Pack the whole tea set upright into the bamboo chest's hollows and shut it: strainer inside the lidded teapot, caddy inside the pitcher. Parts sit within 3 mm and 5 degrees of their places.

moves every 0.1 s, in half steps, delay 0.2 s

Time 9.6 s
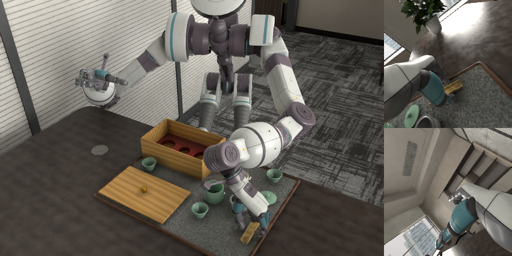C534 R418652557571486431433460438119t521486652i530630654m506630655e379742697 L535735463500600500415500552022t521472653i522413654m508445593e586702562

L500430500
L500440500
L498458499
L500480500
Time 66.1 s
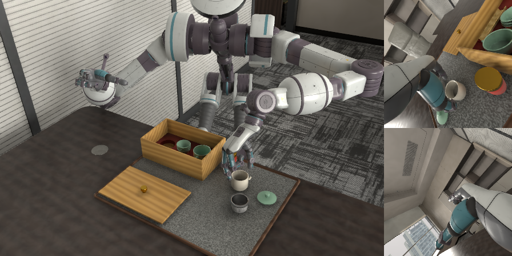C534 R418652557571486431433460438119t521486652i530630654m506630655e379742697 L532725519515597479582500557048t522489653i522395655m509446592e653672584

L500504500
hold
hold
Lt500498500i500501500
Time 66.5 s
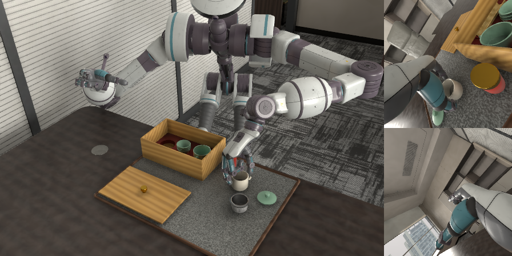C534 R418652557571486431433460438119t521486652i530630654m506630655e379742697 L532729519515597479582500557048t522489653i522395655m509446592e653673584

Lt500495500i500505500
Lt500495500
Lt500495500i500505500
Lt500496500i500505500
Lt500496500i500505500
Lt500496500i500505500
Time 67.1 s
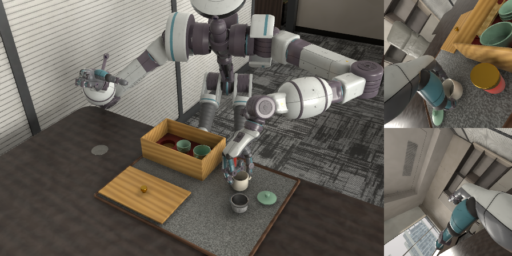C534 R418652557571486431433460438119t521486652i530630654m506630655e379742697 L532729519515597479582500557040t522484653i522401655m509446592e653673584

Lt500501500i500501500
Lt500496500i500505500m500500499
Lt501491499i501509499m500500496
L500496500t500488499i501512499
L500480500500504500500m500500496
L499460502500510500500t500487498i501513498m500500496
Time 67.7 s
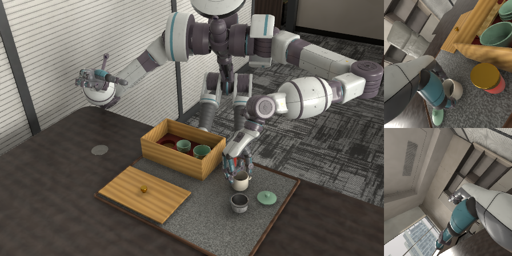C534 R418652557571486431433460438119t521486652i530630654m506630655e379742697 L532729519515597479582500557036t522481653i521404655m509446589e653673584

L496444505500522500500m500500496
L491436511500530500500m500500496
L482436517500536500500
L475438524500538500500t501487499m500500496e493476495
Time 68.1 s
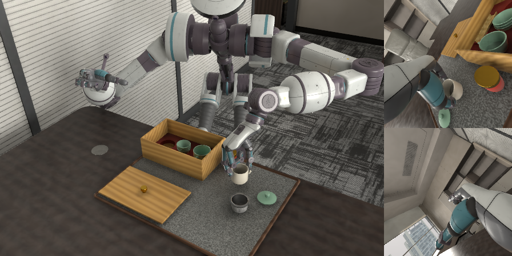C534 R418652557571486431433460438119t521486652i530630654m506630655e379742697 L531718520511597476590500545035t521481653i521405655m509446584e654669585

L466444529500538500500e489476491
L460448533502538501500e484480487
L456458538502540501500m500499498
L455464542502540501500
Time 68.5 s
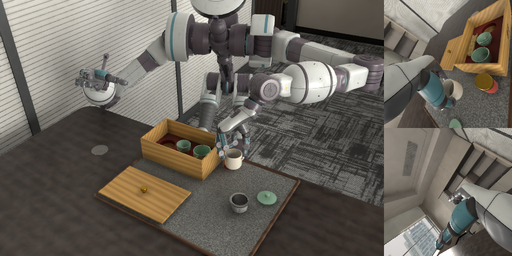C534 R418652557571486431433460438119t521486652i530630654m506630655e379742697 L524706526504596474598500517036t521481653i521405655m509446581e651664583

L452468543502538501500
L449472544500538500500
L449476546500538500500e461496473
L447480545502538501500e459496472
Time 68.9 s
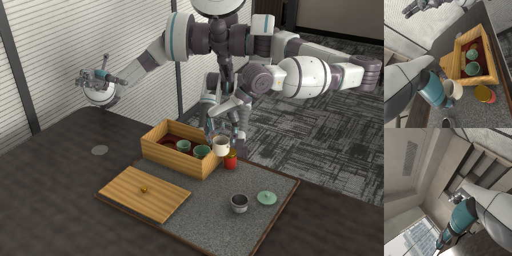C534 R419652557571486431433460438119t521486652i530630654m506630655e379742697 L514699536497596474599500488036t521481653i521405655m509445579e645664578

L447482545502538501500e454500470
L447486545502538501500e448500470
L446490547501538498500
L446492547500538500500
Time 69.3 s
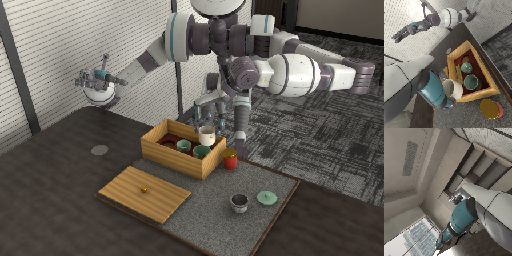C534 R418652556571486431433460438119t521486652i530630654m506630655e379742697 L502695546489597476592500460036t521481653i521405655m509445579e636663572

L448498548500538500500
L447498545502538501500e436506471
L447498545502540501500e432502472
L446500547500538500500
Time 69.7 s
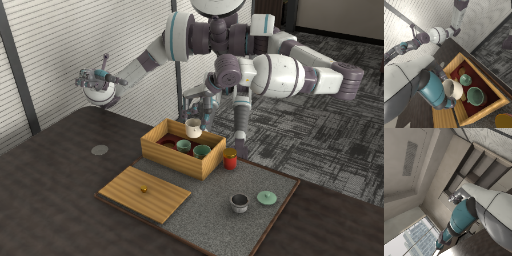C534 R419652557571486431433460438119t521486652i530630654m506630655e379742697 L490694556483596480577500436036t521481653i521405655m509445579e623665566

L446504547500538500500
L445506544500538500500
L447512545500538500500e422510479
L447516545500538500500e425508482
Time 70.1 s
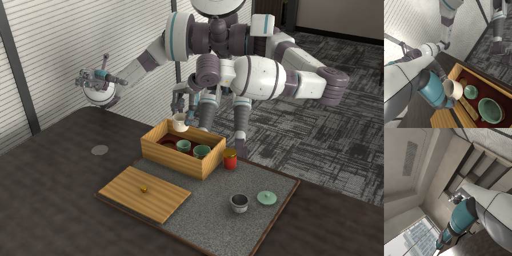C534 R418652557571486431433460438119t521486652i530630654m506630655e379742697 L478695566478596486555500416036t521481653i521405655m509445579e607668561

L450520542500536500500
L454526537501534498500
L470528525501528498500
L484526513500520500500
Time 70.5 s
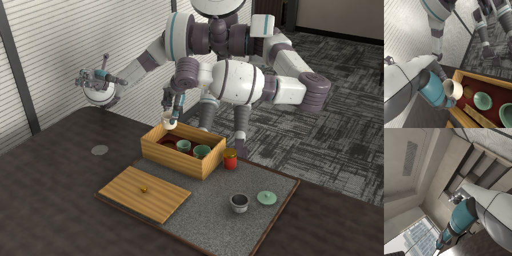C534 R418652557571486431433460438119t521486652i530630654m506630655e379742697 L467699576475597493530500404036t521481653i521405655m509445579e591671558

L496516505
hold
hold
hold
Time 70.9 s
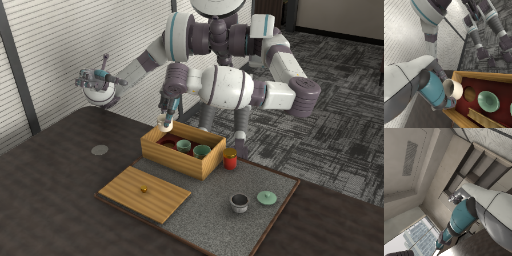C534 R419652557571486431433460438119t521486652i530630654m506630655e379742697 L465703577475597495521500402036t521481653i521405655m509445579e587674557

L499522502e502506501
L501546503e504516502
L502566501e507532503
L501572498e507538503
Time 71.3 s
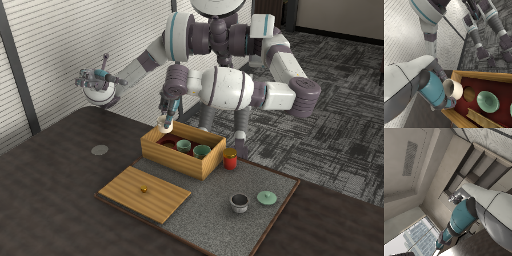C534 R418652557571486431433460438119t521486652i530630654m506630655e379742697 L465708578475597495521500402036t521481653i521405655m509445579e588675558

L500564500e503534503
L500548500e503526503
L500534500e503518503
L502528501e504514502
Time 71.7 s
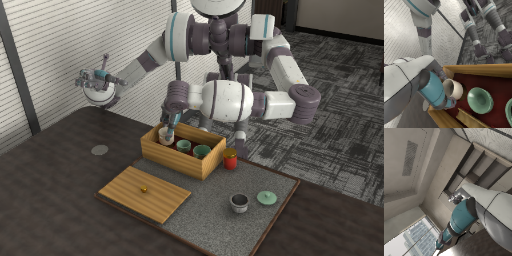C534 R418652556571486431433460438119t521486652i530630654m506630655e379742697 L465722578475597495521501402036t521481653i521405655m509445579e589682558

L503522499
L500518500
L500510500
hold
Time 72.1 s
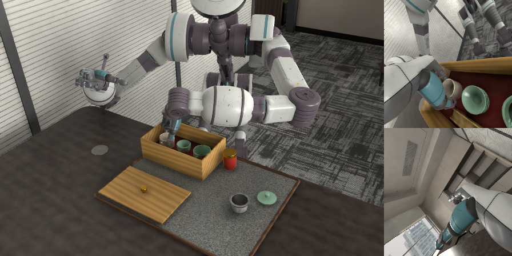C534 R418652557571486431433460438119t521486652i530630654m506630655e379742697 L465727578475597495521500402036t521481653i521405655m509445579e589685559

L500500500
hold
Lt500490499i502509499
Lt500497500i501503500
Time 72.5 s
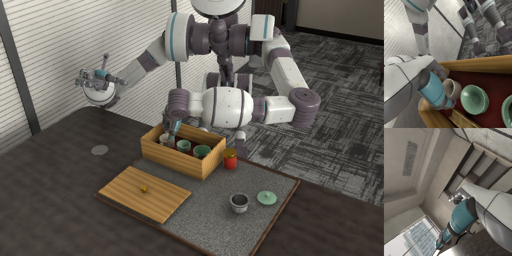C534 R418652557571486431433460438119t521486652i530630654m506630655e379742697 L465727578475597495521500402036t521481653i521405655m509445579e589686559

Lt500501500i500499500
hold
Lt500501500
Lt500501500i500499500
Lt500503500i500497500
Lt500505500i500494500m500501504
Lt500503500m500500507
Li500497500m500500507
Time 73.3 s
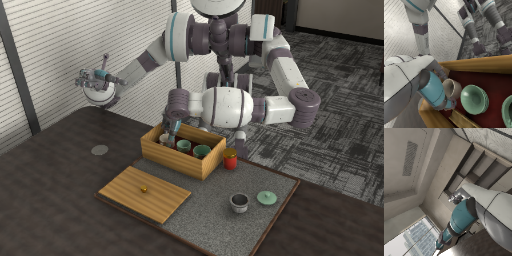C534 R418652557571486431433460438119t521486652i530630654m506630655e379742697 L465727578475597495521500402043t521485653i521400655m509445580e589686559

L500498500m500500508
L501478498500498500500m500500506
L505454493500494500500m500500505
L518438477500488500500e524462499
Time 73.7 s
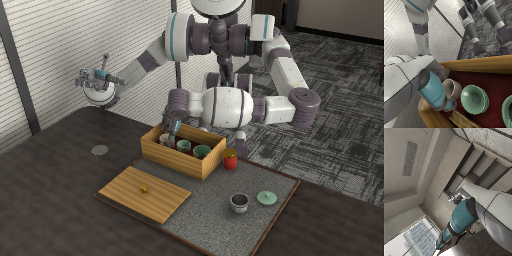C534 R418652557571486431433460438119t521486652i530630654m506630655e379742697 L465726578475597495522501402045t521487653i521397655m509446590e589685559

L535434458500482500500e542458502
L547440439500480500500e552468506
L556454428500480500500e557476508
L558468422500478500500e560482512
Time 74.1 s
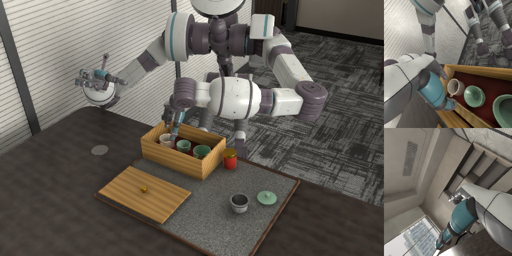C534 R418652557571486431433460438119t521486652i530630654m506630655e379742697 L472712569475597492533500406045t521487653i521397655m509445592e597677559

L559476420500478500500e557486513
L559480420500478500500e557488515
L561484419500478500500e550490514
L561488419500478500500e546492515
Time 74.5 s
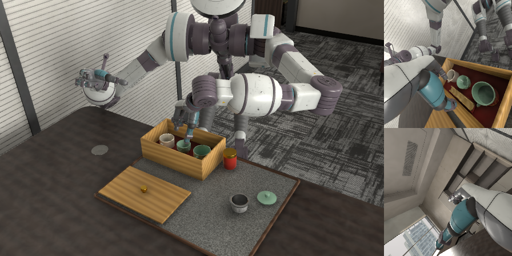C534 R418652557571486431433460438119t521486652i530630654m506630655e379742697 L483707554477597488546501411045t521487653i521397655m509445592e607675561

L562494417498478499500e543494516
L562498417498478499500e538492513
L561498419500478500500
L561502419501478498500
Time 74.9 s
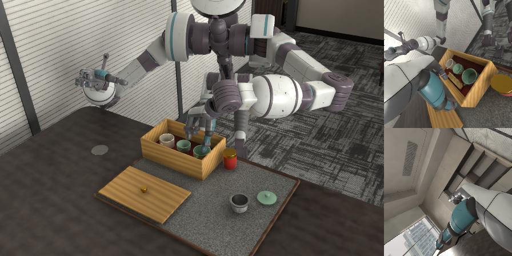C534 R418652557571486431433460438119t521486652i530630654m506630655e379742697 L496704536479596485560501420045t521487653i521397655m509445592e617673564

L561506419499478497500
L562508417498478499500e527498513
L560510419498478499500e523494512
L560514419498478499500e517496507
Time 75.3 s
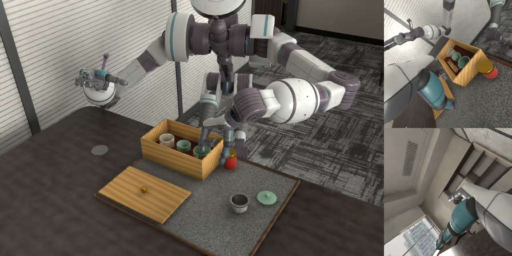C534 R418652557571486431433460438119t521486652i530630654m506630655e379742697 L510705518482597482572501431045t521487653i521397655m509445592e624673567

L559522420498478499500e515504506
L555530425498478499500e514510508
L549536434498480499500e510512506
L534538454498484499500e508512506
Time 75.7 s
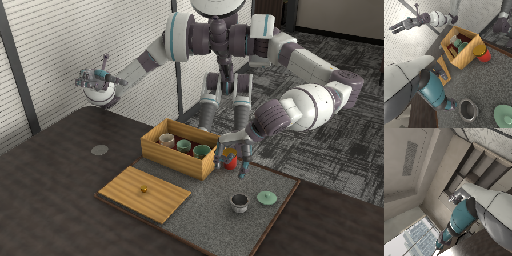C534 R418652557571486431433460438119t521486652i530630654m506630655e379742697 L524710499485597479584501445045t521487653i521397655m509445592e628674569

L519534475498490499500
L506520492498494499500
hold
hold
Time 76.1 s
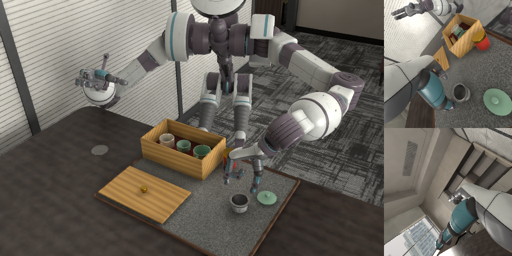C534 R418652557571486431433460438119t521486652i530630654m506630655e379742697 L530716492487597478588501452045t521487653i521397655m509445592e629676569

L500500500
L500504500t500502500i500498500
L502522501t500505500i500495500
L504540502t500505500i500495500
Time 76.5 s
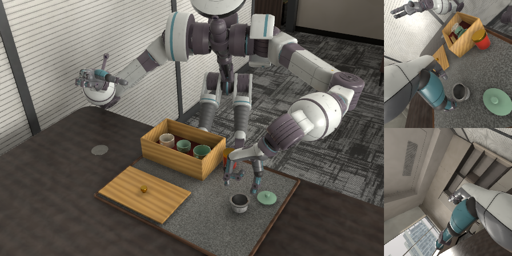C534 R418652557571486431433460438119t521486652i530630654m506630655e379742697 L530717492488597477588500453046t521487653i521397655m509445592e630676570

L502550501
L500548500e503516503
L500538500
L500528500
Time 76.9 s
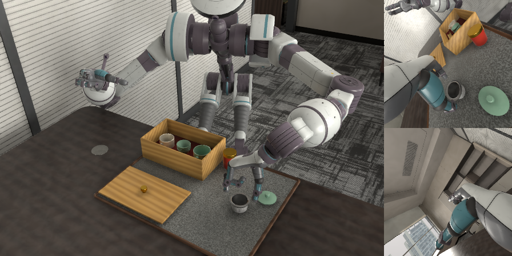C534 R419652557571486431433460438119t521486652i530630654m506630655e379742697 L530726492488597477588500453053t521492653i521392655m509445592e630681570

L500516500
L500506500
hold
hold
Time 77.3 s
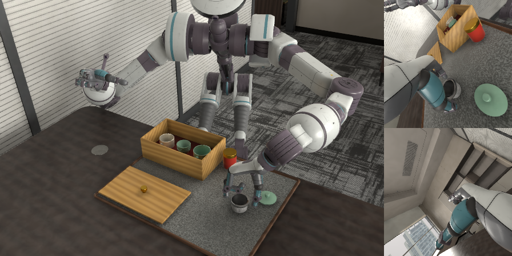C534 R418652557571486431433460438119t521486652i530630654m506630655e379742697 L530730492488597477588500453053t521492653i521392655m509445592e630682570

Lt500496500i500503500
Lt500494500i500504500
Li500504500
Lt500496500i500505500
Lt500496500i500505500
Li500505500
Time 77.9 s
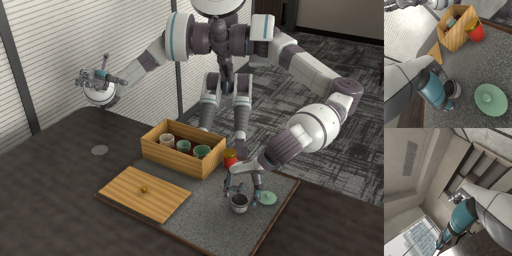C534 R418652557571486431433460438119t521486652i530630654m506630655e379742697 L530730492488597477588500453046t521487653i521396655m509445592e630682570

Lt500496500i500501500
Lt500498500i500503500
Lt501496500i501505500m500500496
hold
L500490500t500495500i500506500m500500496
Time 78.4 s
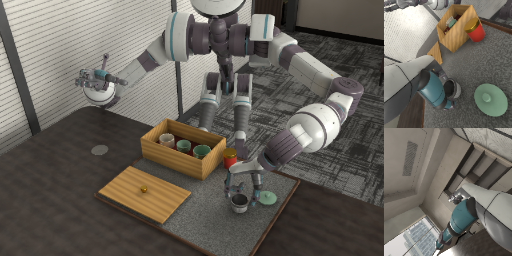C534 R418652557571486431433460438119t521486652i530630654m506630655e379742697 L530730492488597477588500453042t521484653i521399655m509445592e630682570

L499470502500496500500m500500496
L494450510500490500500t500494499m500500496
L487436527500484500500m500500496e524468510
L476432548500478500500e534464516
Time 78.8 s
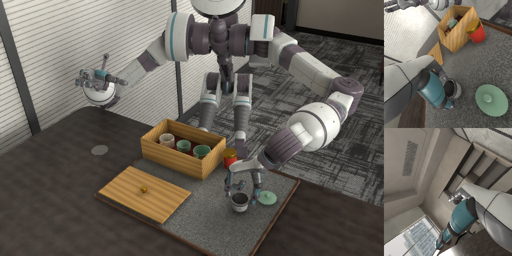C534 R418652556571486431433460438119t521486652i530630654m506630655e379742697 L530726492488597477589500455041t521484654i521401655m509445586e632680571

L469434565500474500500m500500497e539464520
L462446575502472501500e534466518
L460456581502472501500e530468517
L459462585499472502500e527470518
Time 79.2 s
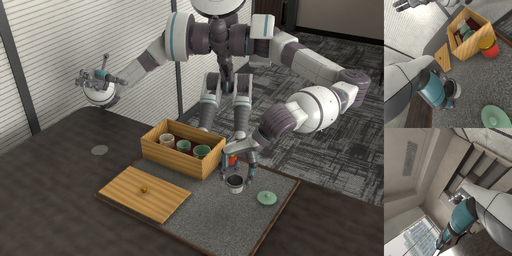C534 R418652557571486431433460438119t521486652i530630654m506630655e379742697 L524712503493597475596499471041t521484653i521401655m509445582e639672574

L457466588499472502500e517474511
L455470589501472503500e510472506
L455480589502474501500e502474501
L455480588502474501500e496472498
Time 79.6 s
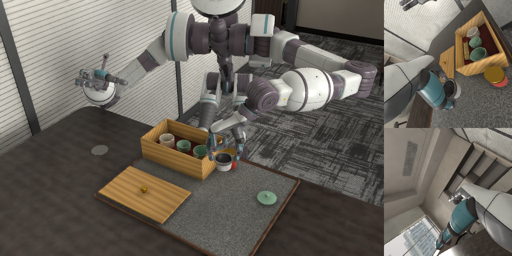C534 R419652557571486431433460438119t521486652i530630654m506630655e379743697 L515704522498596473600500493041t521484653i521401655m509445582e643666577

L456486590502472501500e483470493
L456494590502472501500
L456502586502474501500
L463512569502480501500
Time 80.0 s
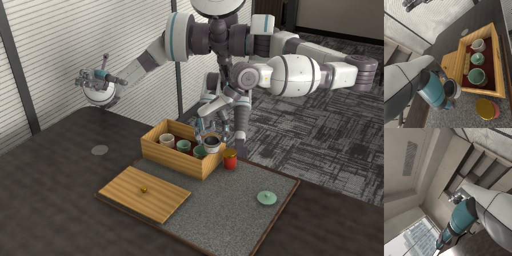C534 R418651557571486431433459438119t521486652i530630654m506630655e379742697 L506701541504597474599500514041t521484653i521401655m509445582e640659575

L475520544500484500500
L488520523500490500500
L498510510
hold
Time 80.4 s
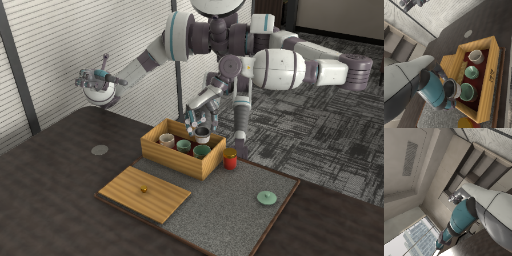C534 R418652557571486431433460438119t521486652i530630654m506630655e379742697 L499704554507597475596500528041t521484653i521401655m509445582e634659572

hold
hold
L498524499e498504499
L498548499
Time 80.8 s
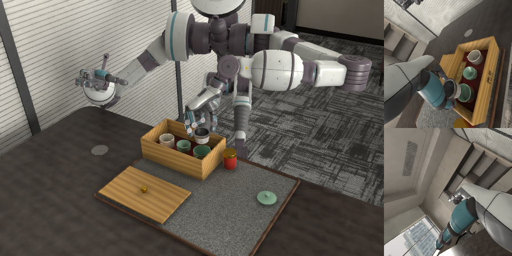C534 R418652557571486431433460438119t521486652i530630654m506630655e379742697 L500704555507597475596500529041t521484653i521401655m509445582e634659572

L498564499
L501568498
L500558500
L500542500
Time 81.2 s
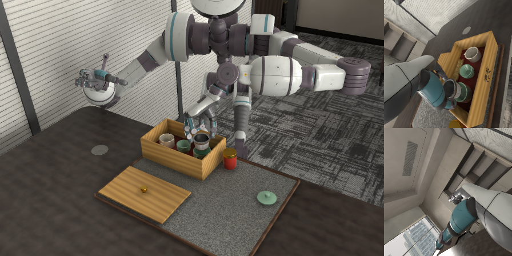C534 R418652557571486431433460438119t521486652i530630654m506630655e379742697 L499715555507597475596500529041t521484653i521401655m509445582e634666572

L500530500e502510501
L500524500
L500512500t499495500i501506499
hold
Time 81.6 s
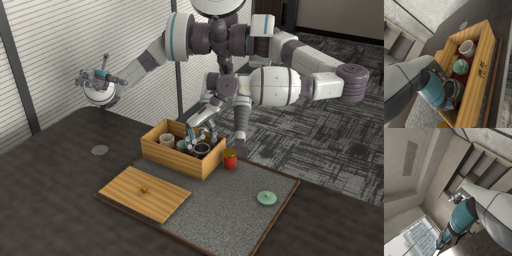C534 R418652557571486431433460438119t521486652i530630654m506630655e379742697 L499724555507597475596500529041t521484653i521401655m509445582e634669572

hold
Lt500496500i501504500
Lt500499500i500501500
Lt501500500i500499500
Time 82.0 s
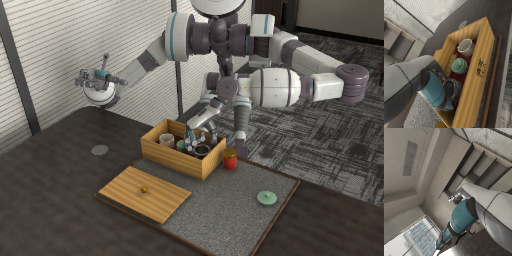C534 R418652557571486431433460438119t521486652i530630654m506630655e379742697 L499725555507597475596500529044t521486653i521399654m509445582e634670572

Lt500501500
Lt500501500i500499500
Lt500501500i500499500
Lt500503500i500497500
Lt500505500i500495500m500500503
Lt500503500m500501507
Li500498500m500500507
L500496500t501500500m500500507
L500476500
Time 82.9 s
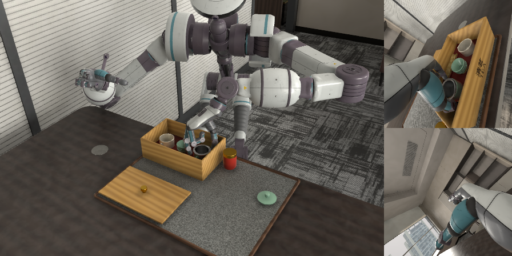C534 R418652557571486431433460438119t521486652i530630654m506630655e379742697 L499725555507597475596500529049t521490653i521395654m509446588e634670572

L503450499500496500500m500500503
L510426496504486502500
L526416494507474503500e513456510
L554432483508468506500e539460527
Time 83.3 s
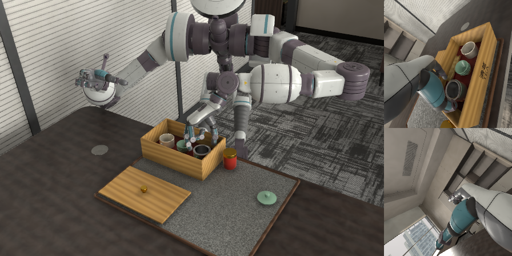C534 R418652557571486431433460438119t521486652i530630654m506630655e379742697 L500715554508597476594501533049t522490653i521395654m509446592e635665572

L579460476508466506500
L591488473509466504500
L589510474507468503500
L565522479506474502500
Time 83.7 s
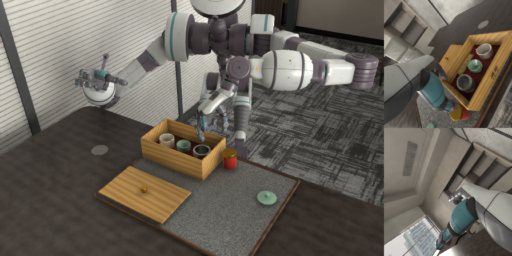C534 R419652557571486431433459438119t521486652i530630654m506630655e379742697 L515705550508598485583501555049t522490653i521395654m509446592e647661580

L538524487504482502500e524506521
L516516493503490499500
L505506498
hold
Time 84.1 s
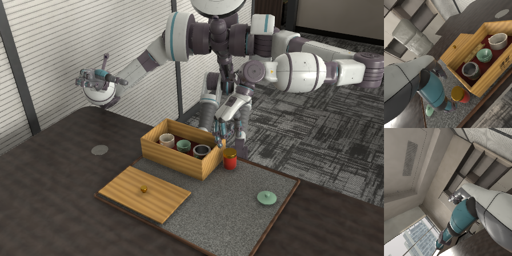C534 R418652557571486431433460438119t521486652i530630654m506630655e379742697 L525710547509599489574501567049t522490653i521395654m509446592e654663585

hold
L499520502t500497500i500502500
L499540502t500498500i500501500
L500550500t500495500i501505500m500500499
L501550498t499499500i500502500m500500501
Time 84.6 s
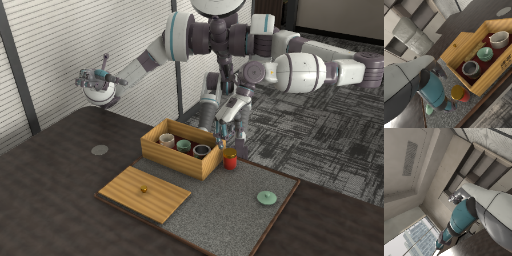C534 R418652557571486431433460438119t521486652i530630654m506630655e379742697 L525711547509599489574500567049t522489653i521395654m509446592e654664585

L500542500t500499500
L500528500t500495500i500504500m500500499
L500514500t500499500i500501500m499500500
Lt500498500i500503500e502496501
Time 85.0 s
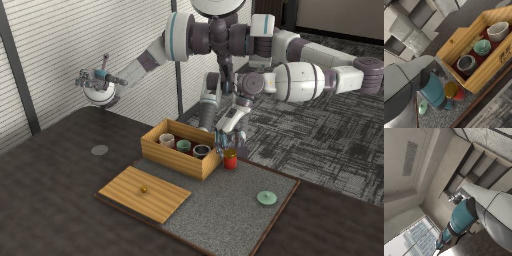C534 R418652557571486431433460438119t521486652i530630654m506630655e379742697 L525721547509599490574500567044t521486653i521398654m509446593e654669585

Lt500501500i500499500m500500501
hold
Lt500499500i500502500
Lt500495500i500505500
